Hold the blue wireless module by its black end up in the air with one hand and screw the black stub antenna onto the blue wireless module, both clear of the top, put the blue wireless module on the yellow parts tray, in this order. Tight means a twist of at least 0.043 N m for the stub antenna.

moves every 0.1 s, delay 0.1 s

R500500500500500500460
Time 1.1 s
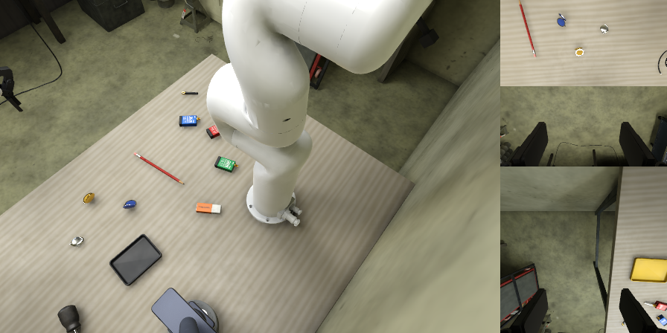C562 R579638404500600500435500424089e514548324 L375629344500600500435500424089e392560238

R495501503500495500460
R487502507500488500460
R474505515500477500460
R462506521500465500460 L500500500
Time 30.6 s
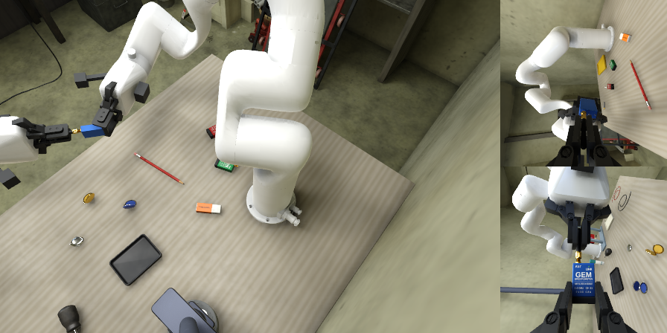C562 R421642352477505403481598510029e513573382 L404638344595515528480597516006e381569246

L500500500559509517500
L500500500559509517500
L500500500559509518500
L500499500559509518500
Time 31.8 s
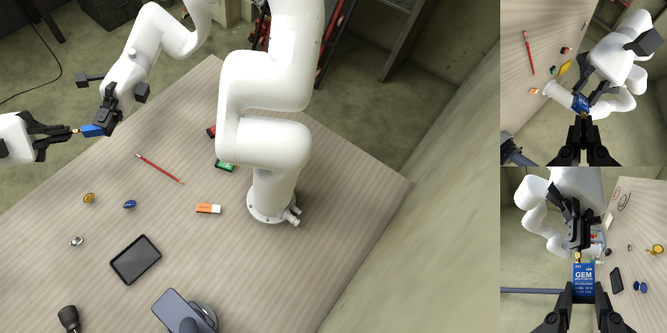C562 R421642352476505403481598510029e513573382 L404638344595515529503408539006e377569244

L500500500559509518500
L500500500559509518500
L500500500559509518500
L500500500560510518500
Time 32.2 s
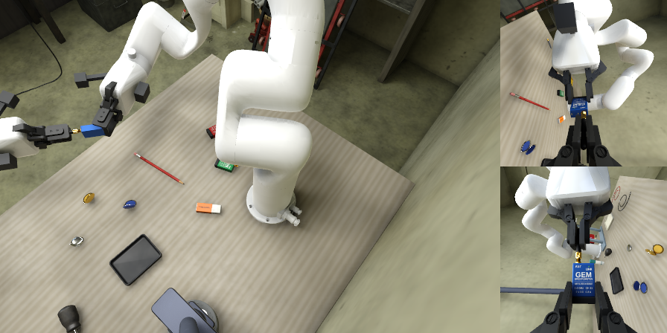C562 R421642352476505403481598510029e513573382 L404638344595515529524408470006e376569243

L500500500559510518500
L500499500559509517500
L500499500559509517500
L500500500559509518500
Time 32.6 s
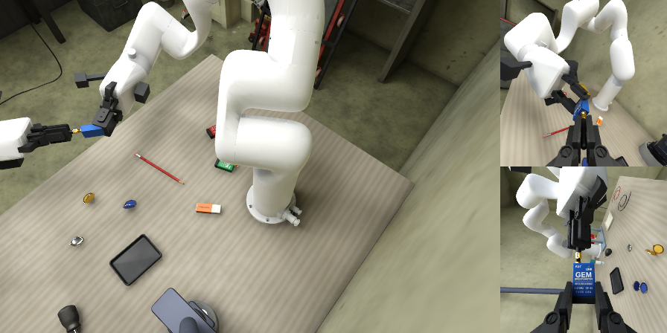C562 R421642352476505403481598510029e513573382 L404638344595515529532466412006e374570242

L500500500559509518500
L500500500559509518500
L500500500548508514500
L500499500526504508500
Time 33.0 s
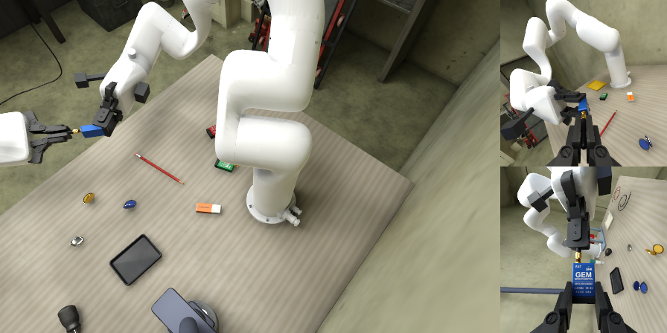C562 R421642352477505403481598510029e513573382 L404638344595515529519546413006e373570241

Le503500502
hold
hold
hold
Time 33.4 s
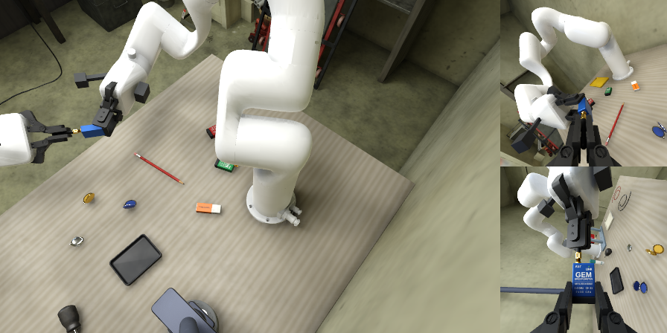C562 R421642352477505403481598510029e513573382 L404638344595515529515558420006e373570241

L500500500500500500510
hold
hold
hold
hold
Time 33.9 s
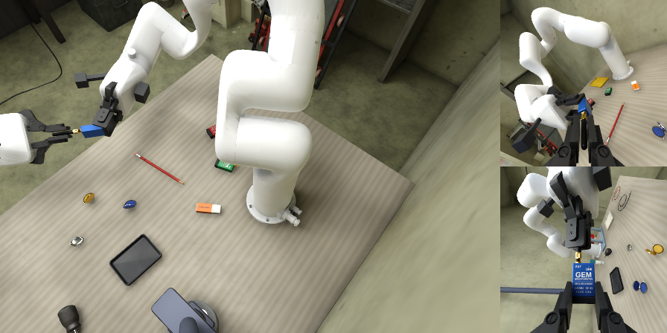C562 R421642352477505403481598510029e513573382 L404638344595515529515559420014e373570241

hold
L500500500496500499500
L500500500477497493500
L500500500457493487500
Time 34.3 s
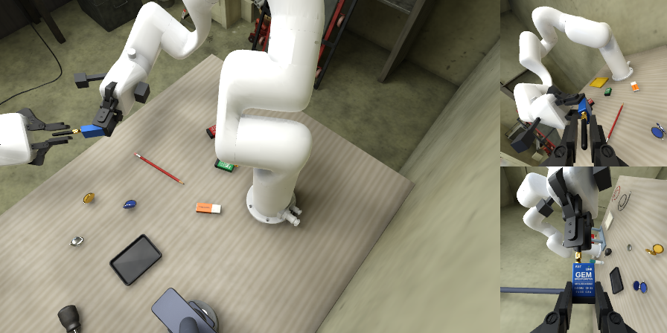C562 R421642352477505403481598510029e513573382 L404638344595515528516555418016e373570241

L500500500444491483500
L500500500442491482500
L500500500441491481500
L499500500440491482500
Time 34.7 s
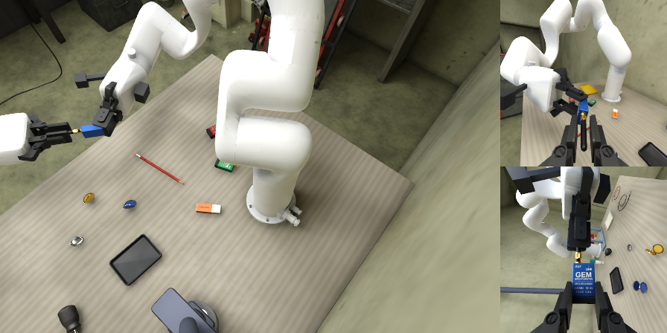C562 R421642352477505403481598510029e513573382 L403638344595515529532471410016e374570242

L501500500441491482500
L500500500441491482500
L499501500441491482500
L501500500441491482500
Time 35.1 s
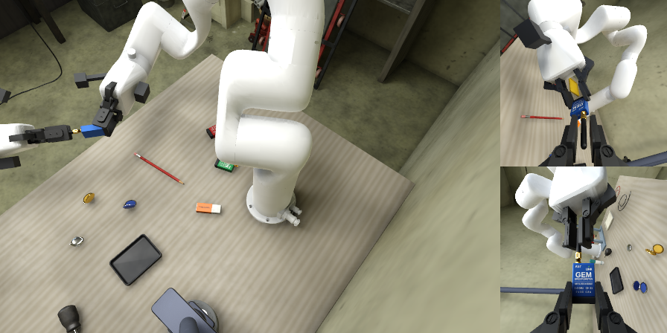C562 R421642352477505403481598510029e513573382 L403638344595515529527415456016e375570243

L501500500441491482500
L499500500441491482500
L499500500441491482500
L501500500441491482500
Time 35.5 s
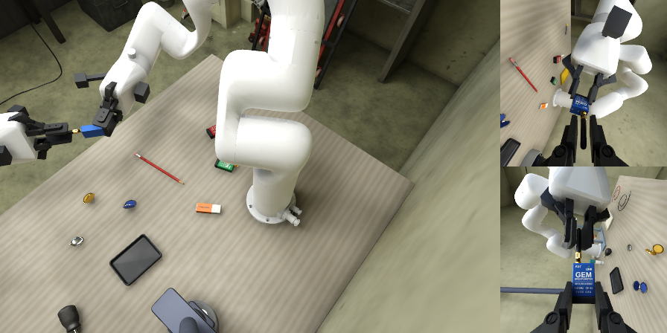C562 R421642352477505403481598510029e513573382 L403638344595515528504406534016e376570243

L501499500441491482500
L500500500441491482500
L499500500441491482500e506499503
L500500500441491482500
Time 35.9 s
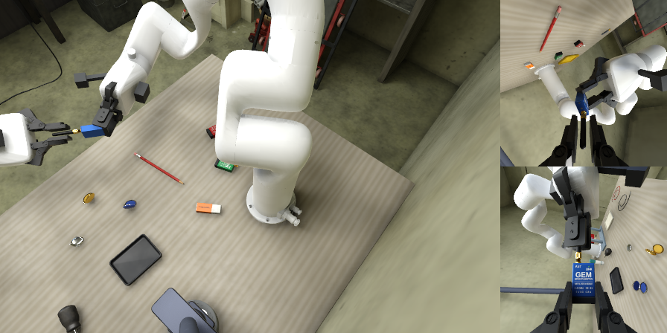C562 R421642352477505403481598510029e513573382 L404638344595514528476472593016e378569244

L500499500441491482500
L500500500441491482500
L501500500441491482500
L500500500441491482500
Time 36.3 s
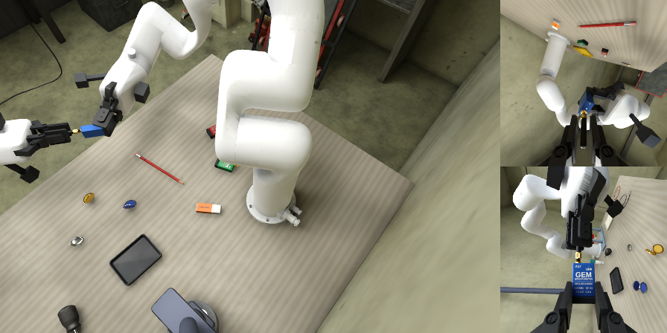C562 R421642352477505403481598510029e513573382 L404638344595514528468552579016e380569245

L499500500440491482500
L500500500441491482500
L501500501441491482500
L500500500441491482500
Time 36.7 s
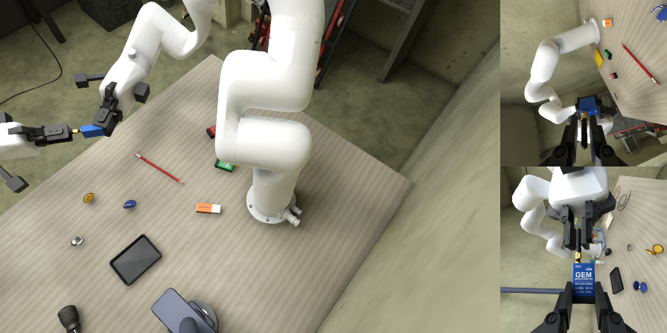C562 R421642352477505403481598510029e513573382 L404638344595515528479596521016e380569245

L500500500441491482500
L500500500445492483500
L500500500463494489500
hold
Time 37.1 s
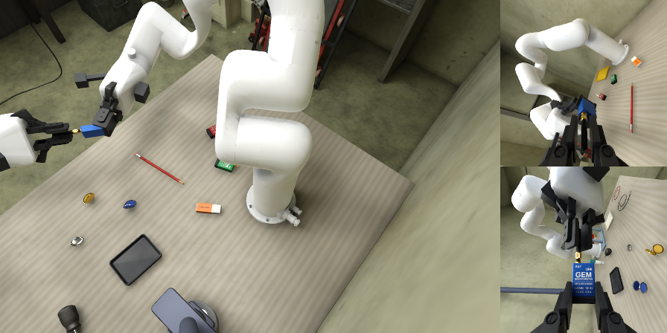C562 R421642352477505403481598510029e513573382 L404638344595515528503585447016e381569246

hold
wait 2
L500500500500500499484
hold
hold
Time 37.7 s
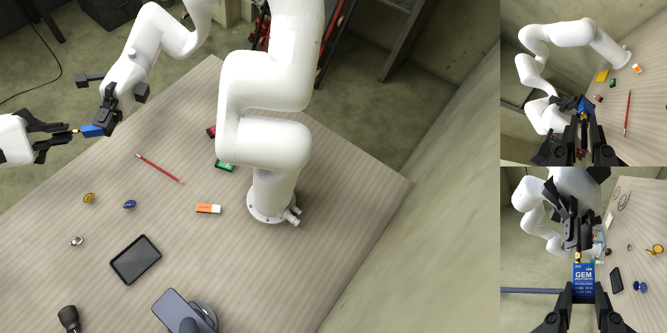C562 R421642352477505403481598510029e513573382 L404638344595515529505581441016e381569246

hold
hold
hold
hold
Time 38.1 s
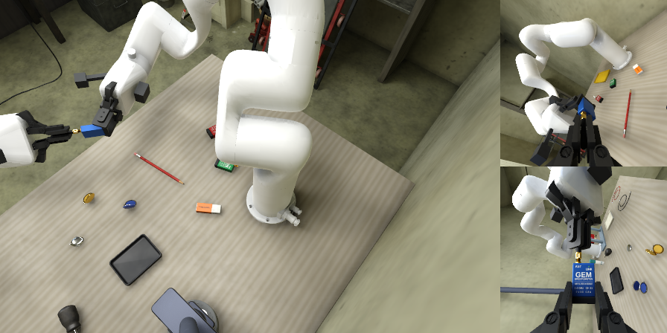C562 R421642352477505403481598510029e513573382 L404638344595514529506581441007e381569246

hold
L500500500512502504500
L500500500534505511500
L500500500551508516500
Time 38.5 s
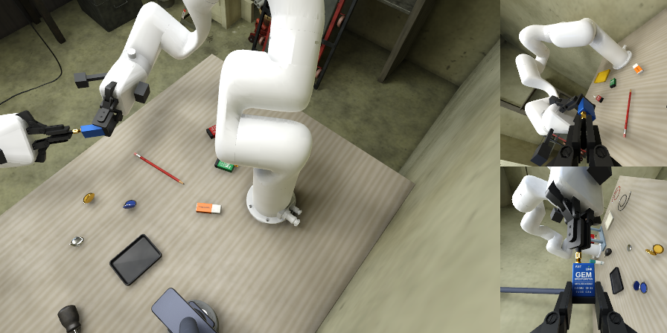C562 R421642352477505403481598510029e513573382 L404638344595515529502587450006e381569246

L500499500558509518500
L500499500558509518500e500500500
L500500500559509518500e500500501
L500500500560509518500
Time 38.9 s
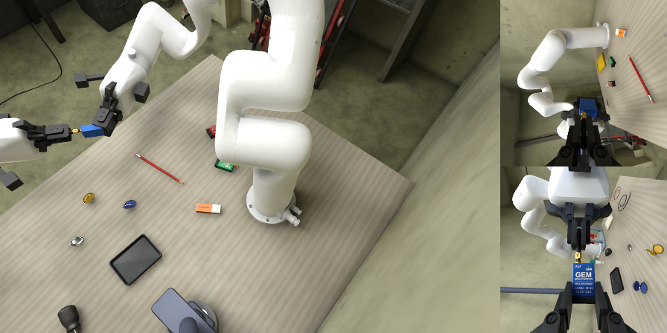C562 R421642352477505403481598510029e513573382 L404638344595515528480597515006e380569245

L500500500559509517500
L500500500558509517500
L500500500559509518500
L500499500560509518500
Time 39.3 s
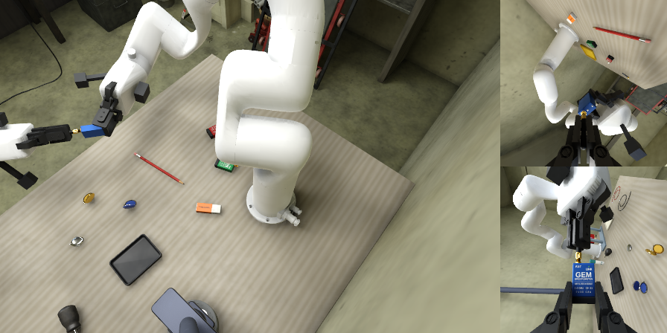C562 R421642352477505403481598510029e513573382 L404638344595515528468539586006e379569245

L500499500559509518500
L500499500558509518500
L500500500559509518500
L500500500559509518500
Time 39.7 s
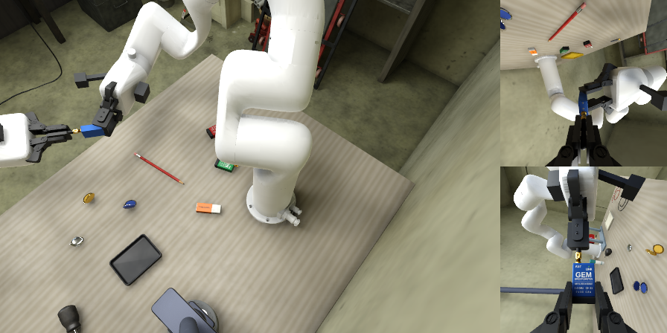C562 R421642352477505403481598510029e513573382 L404638344595515528480458588006e378569244

L500500500559509517500
L500500500559509518500
L500500500560509518500
L500499500560509518500e499501500
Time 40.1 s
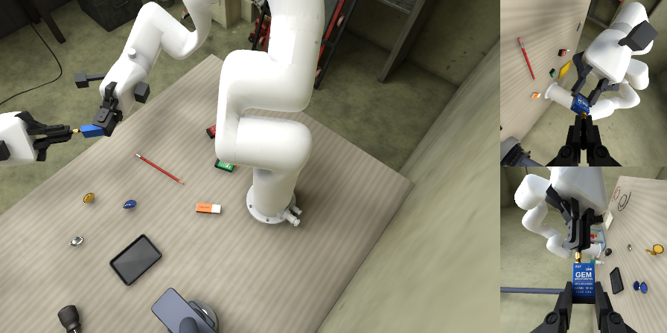C562 R421642352477505403481598510029e513573382 L404638344595515529502408540006e377569243

L500500500558509517500
L500500500559509518500
L500500500559509518500
L500500500559509518500
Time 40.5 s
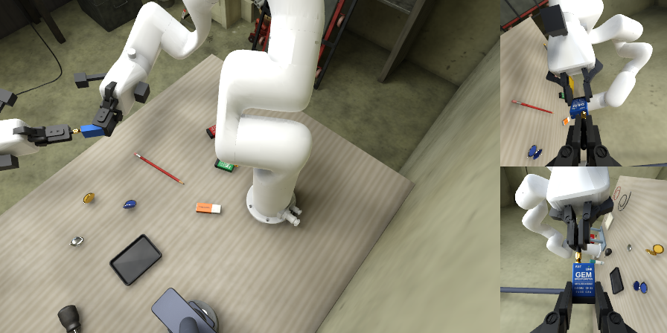C562 R421642352477505403481598510029e513573382 L404638344595515529528417451006e376569243

L500500500559510518500
L500500500559509518500
L500499500559509518500
L500500500559509518500
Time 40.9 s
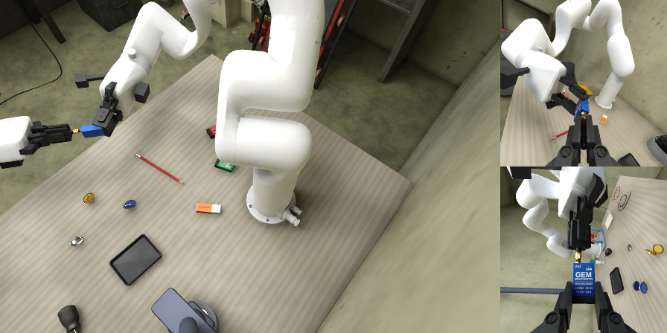C562 R421642352476505403481598510029e513573382 L404638344595515529532476408006e374570242

L500500500559510518500
L500500500547508514500
L500499500526504507500
L500499500508501502500
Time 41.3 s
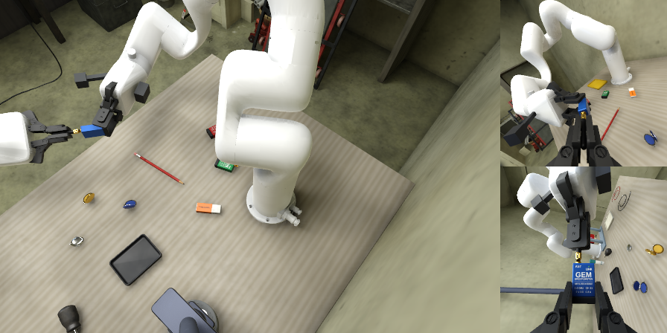C562 R421642352476505403481598510029e513573382 L404638344595515528517552416006e372570241

hold
hold
L500500500500500500510
hold
hold
